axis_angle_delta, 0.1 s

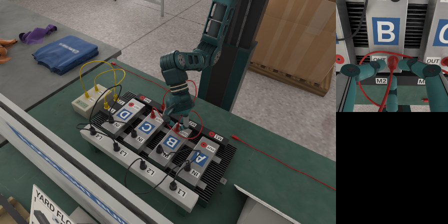R 451 39 147, 0 0 -100, -48 -88 0, 26, tips 0 -21 153, 19 11 153, -18 11 153. Base. Camera 902 279 769, -57 -36 -74, -56 83 3

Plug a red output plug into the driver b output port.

position: 0.0 0.0 0.0; rotation: 0.72 0.69 0.09 0.2; gripper: 1.6; thumb: 0.0 0.6 0.0; index: -0.4 -0.3 0.0; middle: 0.5 -0.3 0.0
base: 0.0 0.0 0.0
